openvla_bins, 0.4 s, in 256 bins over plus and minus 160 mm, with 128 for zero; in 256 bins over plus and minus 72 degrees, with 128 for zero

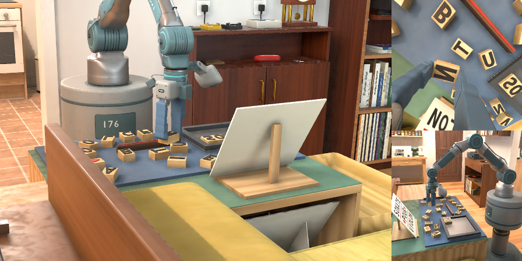R -56 5 1502, -2 96 27, 59 -21 78, 49. Base. Camera 515, 2 -96 -28

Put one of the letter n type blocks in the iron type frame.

184 109 195 129 80 114 110 128 128 128
